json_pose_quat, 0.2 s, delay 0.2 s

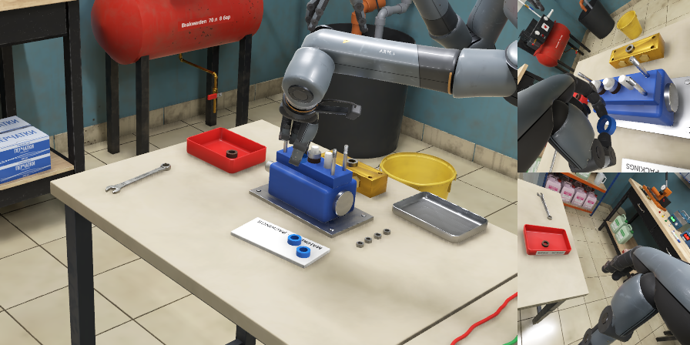R 480 -174 263, 0 0 -100, 100 0 0, 96, tips 17 -13 122, 29 106 123, 6 107 125, -18 107 121. L 569 297 135, 14 -1 -99, 7 100 0, 10, tips 17 -28 107, 25 -63 109, 6 -45 64, -13 -42 57. Base. Camera 634 1745 787, 0 -90 -43, -100 -3 5
{"right": {"position": [0.480, -0.174, 0.263], "rotation": [0.000, -0.707, -0.707, 0.000], "gripper": 0.096, "thumb": [0.017, -0.013, 0.122], "index": [0.029, 0.106, 0.123], "middle": [0.006, 0.107, 0.125], "ring": [-0.018, 0.107, 0.121]}, "left": {"position": [0.569, 0.297, 0.135], "rotation": [0.070, 0.035, 0.997, -0.002], "gripper": 0.010, "thumb": [0.017, -0.028, 0.107], "index": [0.025, -0.063, 0.109], "middle": [0.006, -0.045, 0.064], "ring": [-0.013, -0.042, 0.057]}, "base": [0.000, 0.000, 0.000]}

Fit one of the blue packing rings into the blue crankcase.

{"right": {"position": [0.480, -0.175, 0.263]}, "left": {"position": [0.517, 0.248, 0.163], "rotation": [0.065, 0.249, 0.966, -0.020], "gripper": 0.000, "thumb": [0.017, -0.031, 0.106], "index": [0.024, -0.059, 0.107]}}
